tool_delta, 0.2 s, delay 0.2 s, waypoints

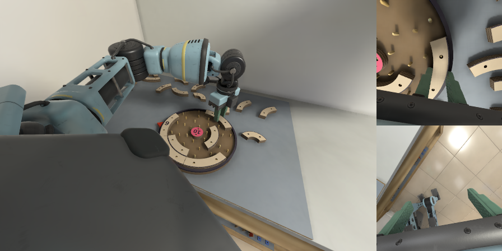R 376 226 -202, 0 100 0, 47 0 -88, 110. L 131 357 387, 1 100 0, 78 -1 63, 28. Base. Head 52 47. Camera 407, 0 73 68, 100 0 0

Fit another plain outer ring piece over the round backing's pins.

R501499500500500500500 L501499499500500500504 B500500500
